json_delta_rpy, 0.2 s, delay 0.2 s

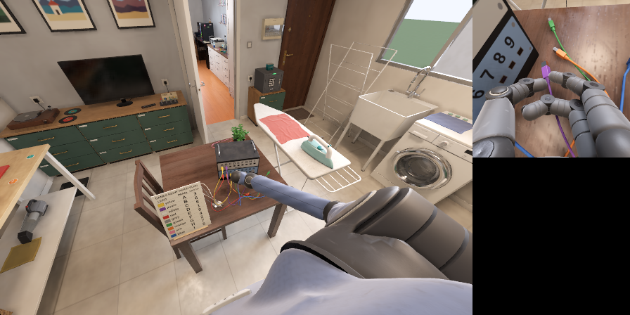R 696 -549 787, 19 -61 -77, -97 -1 -23, 0, tips 0 -19 168, 15 5 172, -15 -25 119. Base. Camera 125 -52 1737, 61 -39 -69, -54 -84 0

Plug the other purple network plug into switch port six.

{"arm": {"position": {"x": 0.4, "y": 5.3, "z": 4.6}, "rotation": {"roll": -0.2, "pitch": -2.7, "yaw": 5.2}}}
